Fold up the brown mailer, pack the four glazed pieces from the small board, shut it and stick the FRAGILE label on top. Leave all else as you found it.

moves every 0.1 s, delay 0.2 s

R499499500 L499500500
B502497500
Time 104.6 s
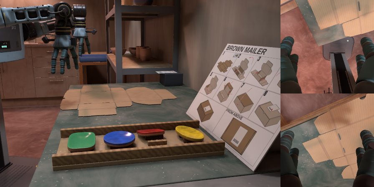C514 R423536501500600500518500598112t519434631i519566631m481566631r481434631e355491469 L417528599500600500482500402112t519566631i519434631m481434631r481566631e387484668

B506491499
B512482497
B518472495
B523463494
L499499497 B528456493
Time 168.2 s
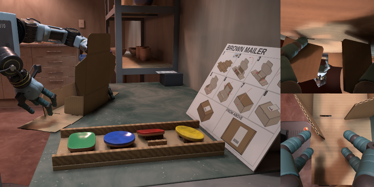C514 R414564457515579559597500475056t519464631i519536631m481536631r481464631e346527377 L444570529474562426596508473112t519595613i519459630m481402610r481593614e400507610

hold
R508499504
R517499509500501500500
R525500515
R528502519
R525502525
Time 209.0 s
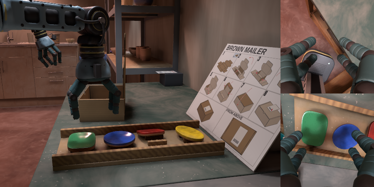C514 R471549405500600500591500542085t518449631i519550631m481550631r481450631e412491354 L386538567528595513589479461039t518528631i519473631m481472631r481528631e297494575

B500493518
B499497509
hold
hold
hold
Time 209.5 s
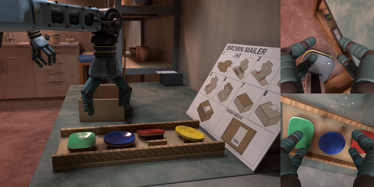C514 R477549412500600500587500549085t518449631i519550631m481550631r481450631e423491357 L380538567527595515592479467039t518528631i519473631m481472631r481528631e289494567

hold
hold
hold
hold
R485503492500508500500
R471508483500517500500
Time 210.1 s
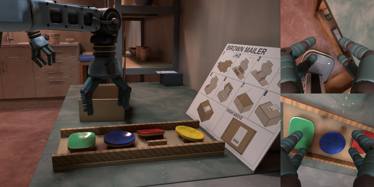C514 R476549412500600500587500549085t518449631i519550631m481550631r481450631e423491357 L380538567527595515592479467039t518528631i519473631m481472631r481528631e289494567

R458511476500524500500
R455511475500525500500
R466508481500519500500
R480505489
hold
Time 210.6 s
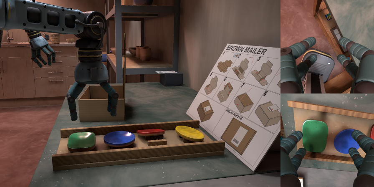C514 R466552406500600500595500530085t518449631i519550631m481550631r481450631e411488353 L380538567527595515592479467039t518528631i519473631m481472631r481528631e289494567

hold
hold
hold
R499508495i500499500m500499500e498504499
R499517491t500506501i500491501m500491501r500509501
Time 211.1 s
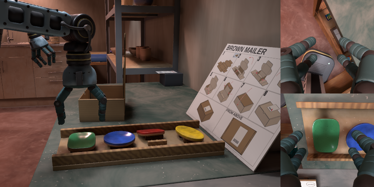C514 R462553404500600500598500521085t518449631i519550631m481550631r481450631e406487352 L380538567527595515592479467039t518528631i519473631m481472631r481528631e289494567

R500524488t500503500i500498500m500498500r500502500
R500526487t500507500i500488500m500488500r500512500
R500524490t500499499i500502499m500502499r500498499
R499521494m500503500
R499518497i500506500
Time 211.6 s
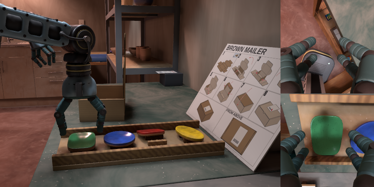C514 R462560400500600500598500521072t518455631i519543631m481543631r481457632e405488352 L380538567527595515592479467039t518528631i519473631m481472631r481528631e289494567

R499516499i500503500m500503500
R499512499r500499500
hold
hold
hold
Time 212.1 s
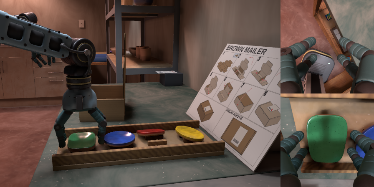C514 R462567399500600500598500521079t518452631i519548631m481548631r481452631e406488352 L380538567527595515592479467039t518528631i519473631m481472631r481528631e289494567

hold
Rt500506500i500495500m500495500r500506500
hold
Rt500506500i500495500
Rt500506500i500495500m500495500r500505500
Rt500505500i500495500m500495500r500505500
Rt500501500i500499500m500495500r500505500
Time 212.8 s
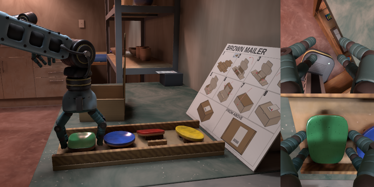C514 R462567399500600500598500521070t518458631i519544631m481544631r481457631e407488352 L380538567527595515592479467039t518528631i519473631m481472631r481528631e289494567

Rt500503500i500495500
Rt500510499i500484499m500485499r500515499
Rt500518498i500473496m500475496r500525496
Rt500519497i500470495m500471495r500529495
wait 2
R499491500
R499481501
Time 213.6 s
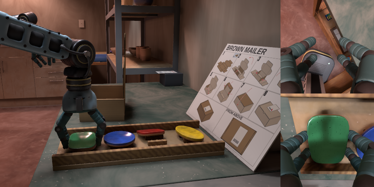C514 R462567399500600500598500521063t518462631i519541631m481540631r481461631e407488352 L380538567527595515592479467039t518528631i519473631m481472631r481528631e289494567

R499463504501498500500e492501499
R499451511500495500500e495502498
R499452528500486500500
R499461546500478500500
R500476562500470500500
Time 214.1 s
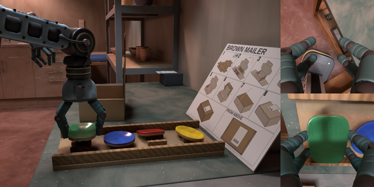C514 R462559400500600500597500523063t518462631i519541631m481540631r481461631e405488352 L380538567527595515592479467039t518528631i519473631m481472631r481528631e289494567

R501488572500466500500
R500495576500464500500
R500498578501464500500
R499499579501463500500
R499499579501463500500
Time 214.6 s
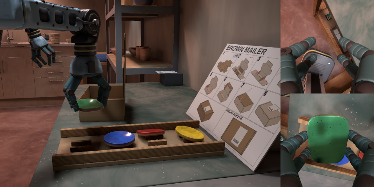C514 R462549422500600499583500556063t518462631i519541631m481540631r481461631e423490357 L380538567527595515592479467039t518528631i519473631m481472631r481528631e289494567

R499499579501463500500
R500499579501463500500
R499499579501463500500
R500499579501463499500e540518577
R499499579501463499500
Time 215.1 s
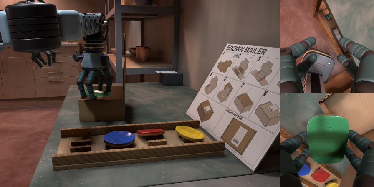C514 R463549453500600499546501589063t518462631i519541631m481540631r481461631e449499378 L380538567527595515592479467039t518528631i519473631m481472631r481528631e289494567

R500499575501465499500
R499499555501474499500
hold
R499499512
hold
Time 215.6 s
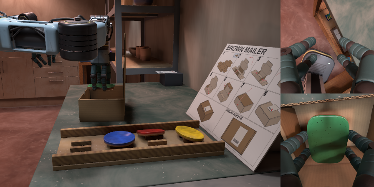C514 R463549482500600499501501600063t518462631i519541631m481540631r481461631e462505407 L380538567527595515592479467039t518528631i519473631m481472631r481528631e289495567

hold
hold
hold
hold
R501514500
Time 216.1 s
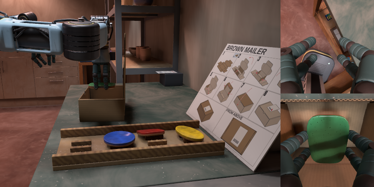C514 R463549485500600500495500600063t518462631i519541631m481540631r481461631e462505410 L380538567527595515592479467039t518528631i519473631m481472631r481528631e289495567

R502528500
R502542500
R501546500
R500546499
R500542499
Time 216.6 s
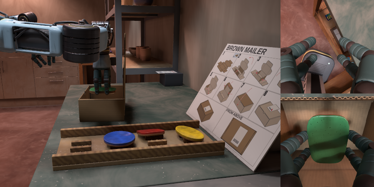C514 R463555486500600500495500600063t518462631i519541631m481540631r481461631e462507409 L380538567527595515592479467039t518528631i519473631m481472631r481528631e289495567

R499533498
R499523499
R499513499
hold
hold
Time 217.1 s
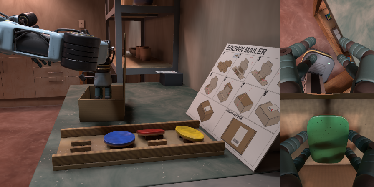C514 R464571486500600500495500600063t518462631i519541631m481540631r481461631e461512409 L380538567527595515592479467039t518528631i519473631m481472631r481528631e289495567

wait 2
Rt500509500i500485499m500485499r500514499
Rt500501500i500500501m500501500r500500501
Rt500498500i500502500m500502500r500498500
Rt500496500i500504500m500504500r500496500
Rt500489500i500510500m500509500r500489500
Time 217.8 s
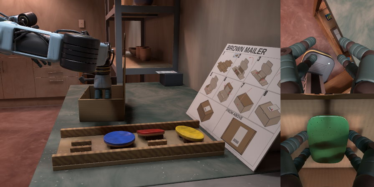C514 R463572486500600500495500600064t518461631i519542631m481541631r481460631e461513409 L380538567527595515592479467039t518528631i519473631m481472631r481528631e289495567

Rt500487500i500513499m500512499r500485499
Rt500491500i500513499m500507500r500485499
Ri500506499r500488499
Ri500501500r500497500
Ri500498500r500502500
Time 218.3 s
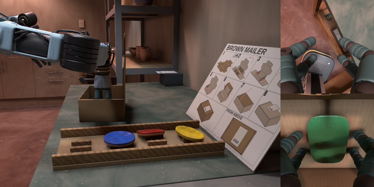C514 R463573486500600500495500600090t518448631i519554631m481552631r481448631e461513409 L380538567527595515592479467039t518528631i519473631m481472631r481528631e289495567

Ri500496500r500504500
Rr500504500
R500489499
R500469499
R500450499
R499438498e503478501
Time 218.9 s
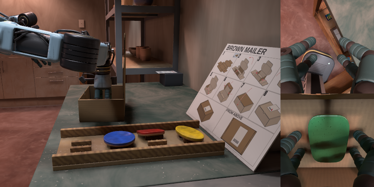C514 R464571486500600500495500600089t518448631i519553631m481552631r481447631e461513409 L380538567527595515592479467039t518528631i519473631m481472631r481528631e289495567

R498442485500501500500
R497455462500504500500
R496472438499507500500
R495485422499510501500
R494494414499511501500
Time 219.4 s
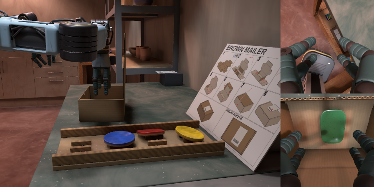C514 R463551480501600501497499600089t518447631i519552631m481552631r481448631e461506405 L380538567527595515592479467039t518528631i519473631m481472631r481528631e289494567

R494498411499511501500
R496500411499514501500
R501501412499519501500
R508502418499525501500
R516504429499531500500e447484462
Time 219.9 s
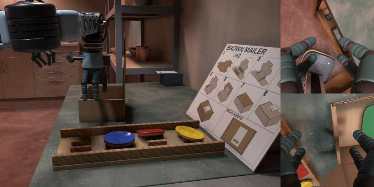C514 R462549447500600501513499599089t518447631i519552631m481552631r481448631e447498375 L380538567527595515592479467039t518528631i519473631m481472631r481528631e289494567

R523504442499536500500
R528505453499538500500
R530505459499539500500
R531505462499539500500
R531505464500539500500
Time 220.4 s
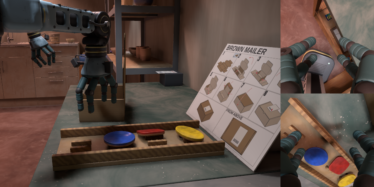C514 R470550423500600501553500585089t518447631i519552631m481552631r481448631e428491359 L380538567527595515592479467039t518528631i519473631m481472631r481528631e289494567

R531505465500539499500
R526504471500533499500
R516502480
R507500490499511499500
hold
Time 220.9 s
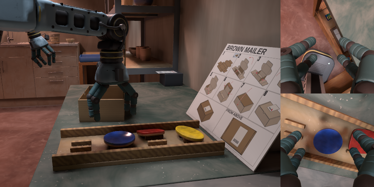C514 R482552410500600501587500549089t518447631i519552631m481552631r481448631e425490358 L380538567527595515592479467039t518528631i519473631m481472631r481528631e289494567

R500499499
R499500500500500500500
R499500500
hold
R500504497t500503500i500495501m500497500r500506501
R503512493t500507501i500489501m500491501r500511501
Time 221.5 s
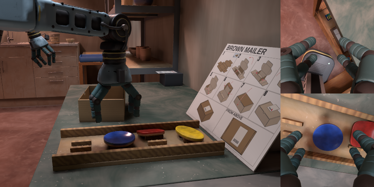C514 R483553408500600500590500543089t518447631i519552631m481552631r481448631e425490358 L380538567527595515592479467039t518528631i519473631m481472631r481528631e289494567

R505521489t500503501i500495501m500497501r500504501e501503500
R506526487t500499500i500502500m500501500r500497500e501503500
R505526488e501503500
R503523492e503503501
R501520496
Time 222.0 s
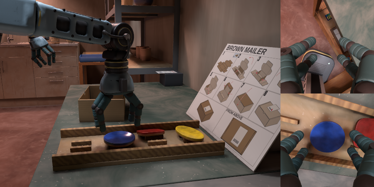C514 R485559405500600500590500543081t518451632i519548632m481549632r481452632e425490359 L380538567527595515592479467039t518528631i519473631m481472631r481528631e289494567

R500518499
R499514500
hold
hold
hold
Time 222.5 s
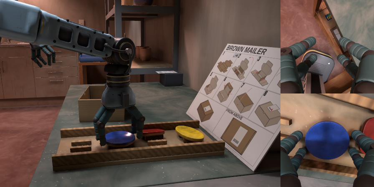C514 R486567404500600500590500543084t518449631i519550631m481550632r481450631e427491359 L380538567527595515592479467039t518528631i519473631m481472631r481528631e289494567

hold
Rt500505500i500496500m500497500r500504500
hold
Rt500505500i500496500m500496500r500504500
Rt500505500i500496500m500497500r500504500
Rt500505500i500496500m500496500r500504500
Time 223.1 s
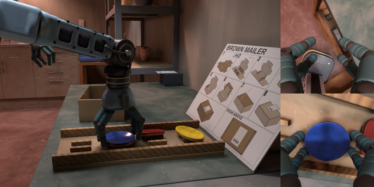C514 R486567404500600500590500543077t518454631i519547631m481548632r481452631e427491359 L380538567527595515592479467039t518528631i519473631m481472631r481528631e289494567

Rt500505500i500496500r500504500
R499500500t500499500i500501500m500501500r500505500
Rt500503500i500495500m500495500r500505500
Rt500511499i500483499m500484499r500515499
Rt500518498i500472497m500472497r500525497
Rt500519498i500470496m500471496r500528496
hold
R499499499
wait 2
R499491500
R498480501500499500500
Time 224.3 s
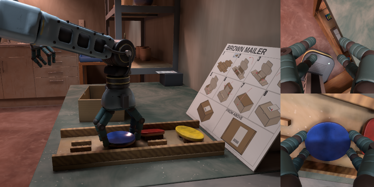C514 R486567404500600500590500543069t519459631i519544631m481544631r481458631e427491359 L380538567527595515592479467039t518528631i519473631m481472631r481528631e289494567

R496462504500496500500
R490449509500491500500
R482451519500481500500
R473463528500472500500
R467478536500465500500e501504500
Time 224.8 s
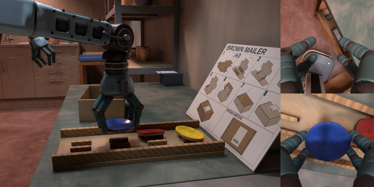C514 R484556405500600500588500548069t519459631i519544631m481544631r481458631e425490358 L380538567527595515592479467039t518528631i519473631m481472631r481528631e289494567

R464489540500461500500
R463495542500460500500
R463498544500460500500
R464499550500460500500
R467500558500462501500
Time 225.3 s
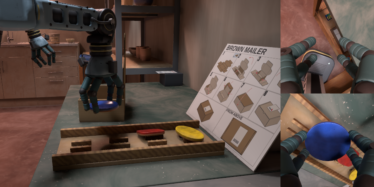C514 R472549419501600500556500583069t519459631i519544631m481544631r481458631e425490358 L380538567527595515592479467039t518528631i519473631m481472631r481528631e289494567

R476500567500468501500
R486500574500475501500
R494499578501482500500
R499499579501486500500
R500499579501489500500
